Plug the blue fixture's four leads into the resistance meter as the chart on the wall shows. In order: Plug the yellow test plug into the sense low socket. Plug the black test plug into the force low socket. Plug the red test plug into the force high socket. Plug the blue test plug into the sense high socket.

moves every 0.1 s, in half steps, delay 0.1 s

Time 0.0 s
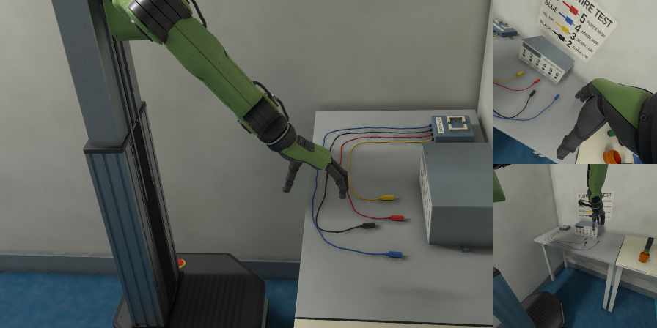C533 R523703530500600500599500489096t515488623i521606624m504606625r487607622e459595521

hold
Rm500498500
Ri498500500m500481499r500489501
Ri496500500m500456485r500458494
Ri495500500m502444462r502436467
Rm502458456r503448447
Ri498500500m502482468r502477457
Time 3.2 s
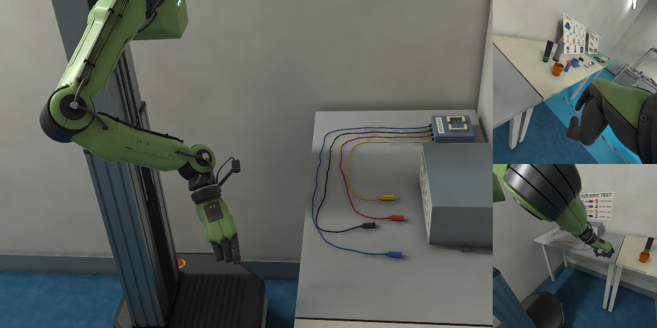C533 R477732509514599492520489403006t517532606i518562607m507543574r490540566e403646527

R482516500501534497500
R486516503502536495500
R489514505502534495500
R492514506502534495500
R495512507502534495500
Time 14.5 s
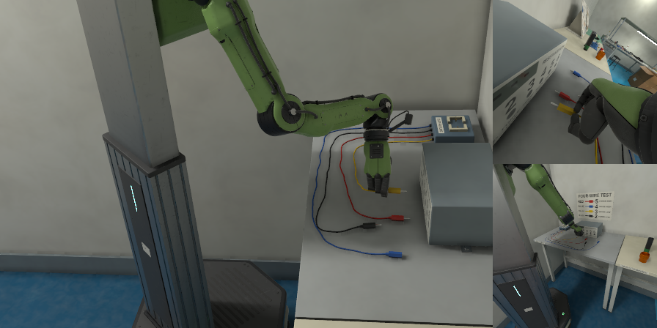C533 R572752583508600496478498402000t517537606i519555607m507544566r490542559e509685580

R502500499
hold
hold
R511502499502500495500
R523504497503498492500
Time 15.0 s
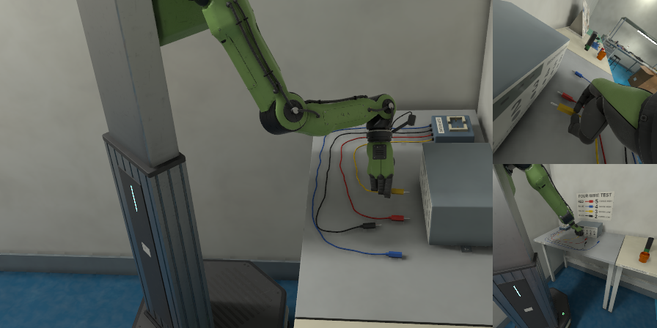C533 R573752583508600496478498402000t517537606i519555607m507544567r490542559e510685581

R527502495503498492500
R525502496502498495500
R521502496
R514500497501500497500
hold
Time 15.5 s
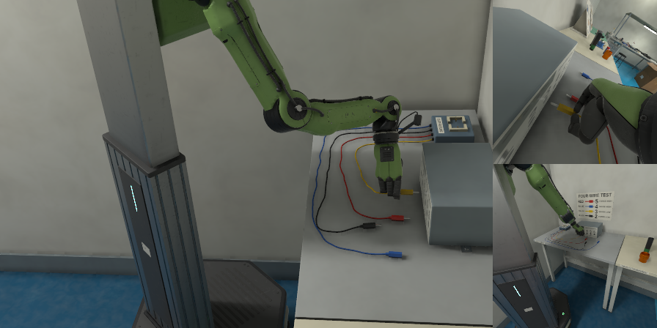C533 R579753582513599498480501402000t517537606i519555607m507544567r490542559e512684581

R502500499
hold
hold
R504498500
R508498498499498503500
R513498498
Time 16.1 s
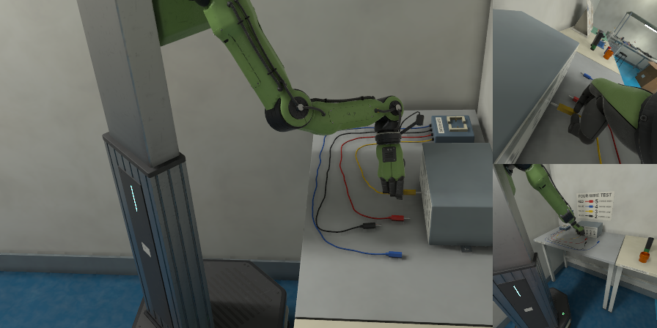C533 R581753582514599499480501402000t517537606i519555607m507544567r490542559e513684582

R513498498500500500500
R513500498
R513500498
R518498500502500499500t501503498i501497498
R521496501t502504498i501496498m500501499
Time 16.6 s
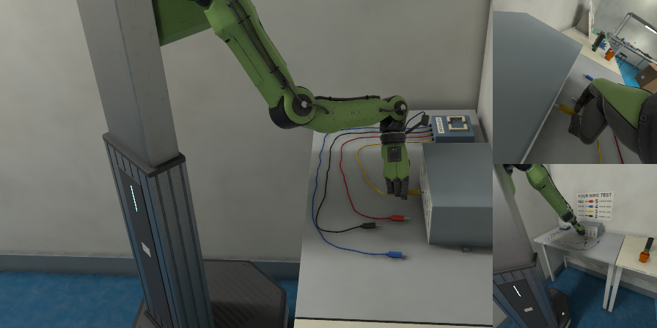C533 R583753581513599499480501402000t517538606i519555608m507544567r490542559e516683583

R522496500i501495498m500501498r500501499
R526496498t502505498r500501498
R531494500504498498500t502505497i501494497m500500498
R537494502t502506497m500500498r500501498
R531496500i502493496
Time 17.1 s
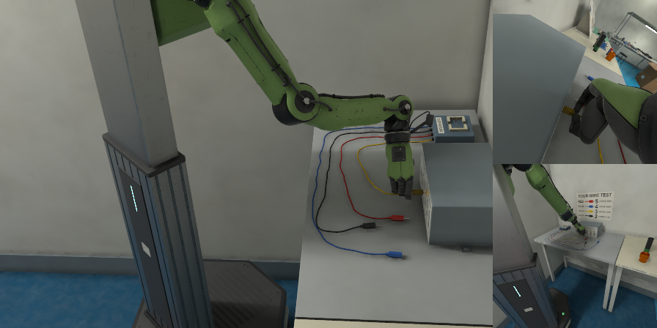C533 R586752581513599500480502402000t516539606i519555609m507545565r490543557e519682585

R527494500
R512498501501498497500
R496500500499498498500
R491502500
hold
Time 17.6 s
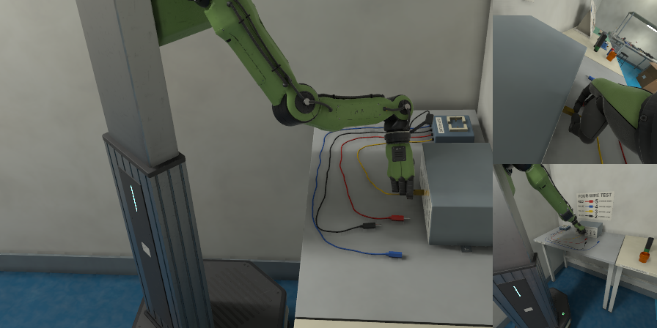C533 R586753581513599500481502402000t517539606i520555608m507545563r490543556e517683584

R496500500500502500500t501504498i500495497
Rt500503498i499496498
R496500502500500500500t500504498
Ri500495498
Rt500506497i501495497
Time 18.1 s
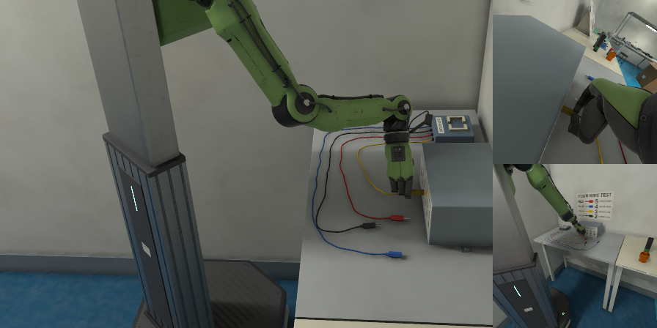C533 R585753581513599499480502402000t518538606i519554608m507545563r490543556e517683584

hold
R497500499t500503498i500498498m500500502r500499502
Rt500497501i500504500m500500504r500497506
R496500500t500494500i499508500m500499509r500499507
R494498501t500492501i499509500r500499506
R494490501498500501500t500495500i499506500r500499505
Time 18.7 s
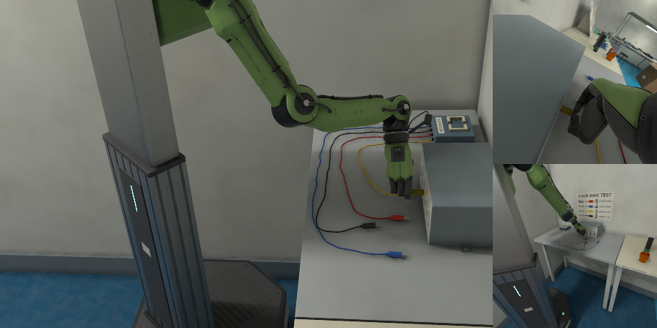C533 R585753581513599499480502402000t518536607i519557607m507544567r490541561e517683583

R492482502m500500502
R486476498496500500500m500500502
R475476490492500502500
R456490475491494505500
R443506462491486505500
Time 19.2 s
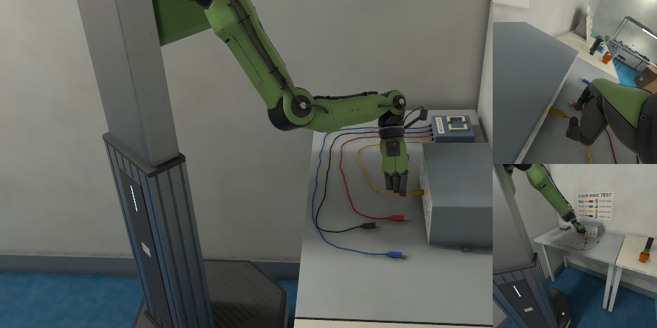C533 R581748580513599496480498402007t518531607i518563607m507543574r490540566e514683580

R435514456493482504500
R433516456493480504500
R433518456496480504500
R436518458496480504500
R444514465497482504500
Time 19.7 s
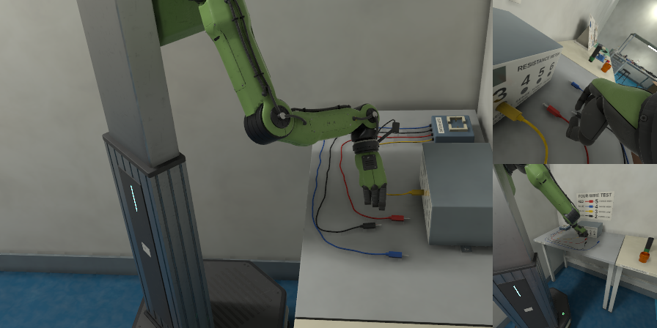C533 R564751569510599491496491400007t518531607i518563607m507543574r490540566e500681565

R454510472499486503500
R467508479500492500500
R477508485500496500500
R487504493
hold
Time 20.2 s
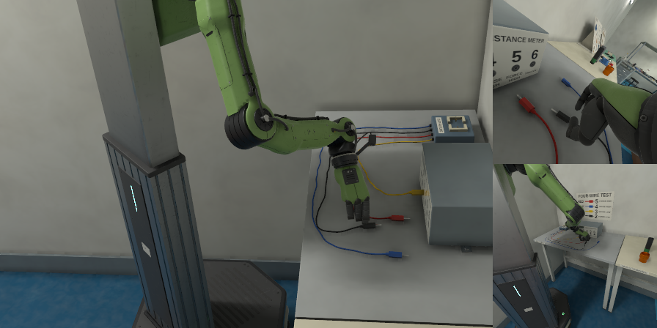C533 R553754561510599491508490401007t518531607i518563607m507543574r490540566e491676555

R500500500
hold
R500502500
R498510501503500501500
R498520501
R500526500504500500500
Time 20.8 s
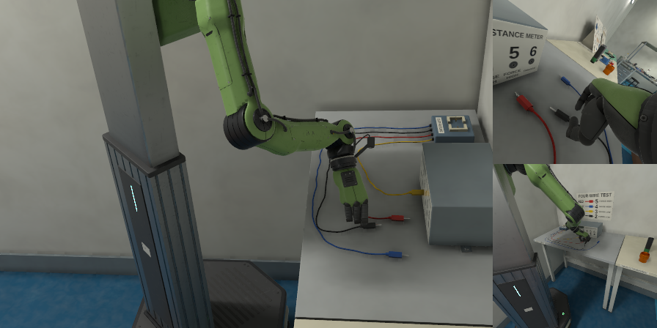C533 R552756561509599492508491401007t518531607i518563607m507543574r490540566e490676555

R500528500504500500500
R500524500504500500500
R501518502504500500500
R499512503
R498508501
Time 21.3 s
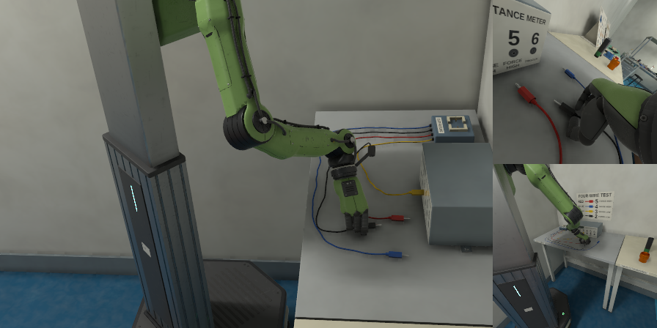C533 R552762561509600496508495400007t518531606i518563607m507543574r490540566e490679558

R499506498
hold
Rt499498502
Ri500499501
Rt499502502i500496501
R499504494t500503502
Ri501496501
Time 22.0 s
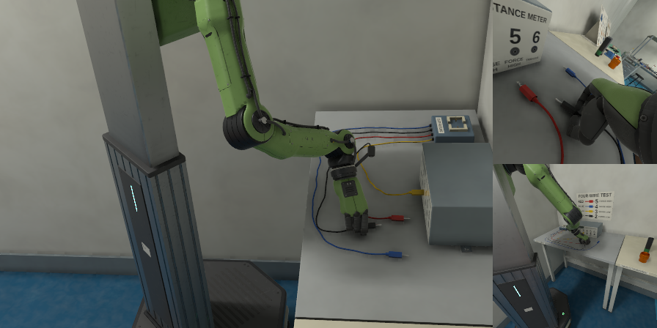C533 R552762562509600496508496400004t518534605i518561608m507543574r490540566e490679558

Ri501495500
Rt500501501
Rt500501501i500495500
Rt500496501i500496500
Rt500498501i499500500
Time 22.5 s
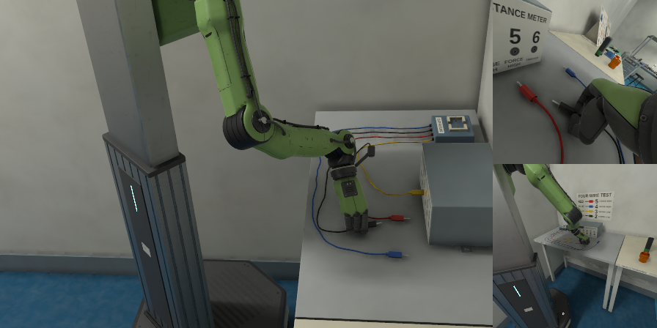C533 R552762562509600496508495400000t518536605i519555607m507543574r490540566e490679558

R499504494t500501500i500498499m500500499r500500499
Rt500504499i500497498m500500497r500500497
Rt501505499i501496498
R499498494i501495498m500500497r500500497
R500492496498500501500m500500497r500500497
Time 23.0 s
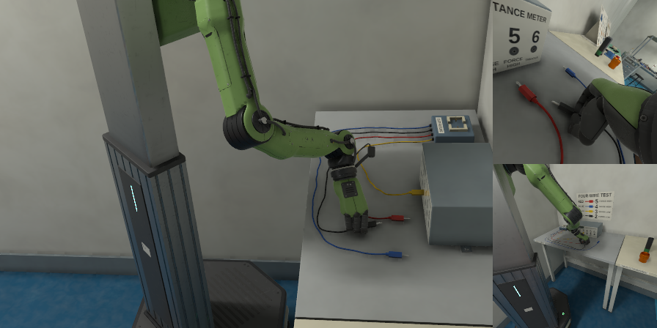C533 R552763561509600496508495400000t518537604i519554606m507544571r490540563e490679558

R501484497497500499500t500505499m500500497
R501476502496500500500t500504499m500500497r500500497
R499468507496502500500t500502499i500498499m500500497r500501497
R502462517496504500500t500502500m500500497
R513462534496510500500i500498499m500501498r500501499
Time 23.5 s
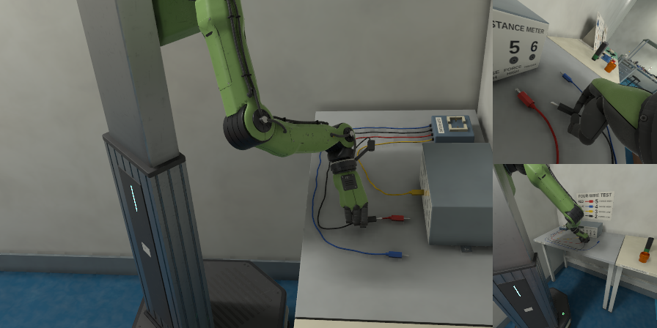C533 R552757562509599492507492401000t518537605i519554607m507544567r490541559e490678556

R524466553500516500500m500501500r500501500
R531480565504518500500t500503499
R536492571507520501500r500500501
R540498574509520500500
R540500574511520499500
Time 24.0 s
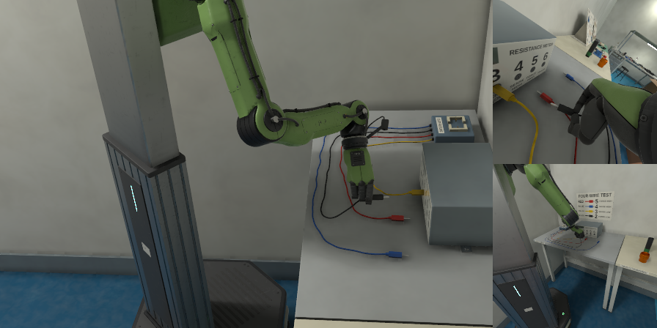C533 R560751578508600494491495401000t518537606i519554608m507545566r490542559e497683567

R539502572513518498500
R538502566513514498500
R538504544508508498500
R536506522505504497500
R530506507
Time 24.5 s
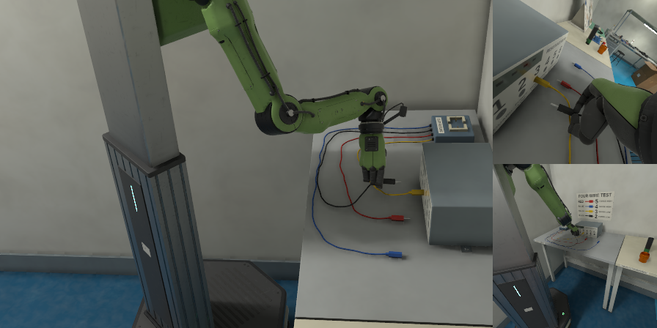C533 R570752593509600502479504402000t517537606i519554608m507545566r490541559e507687583

R522504500502500499500
R513502498
hold
hold
R510502497500500496500
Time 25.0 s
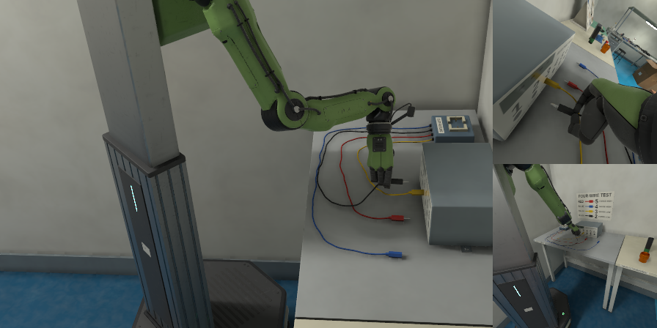C533 R574752594509600503478505402000t517537606i519554608m507545566r490541559e511687586

R521502494501502493500
R526502494501502493500
R525502496501502493500
R521500496
R514500497
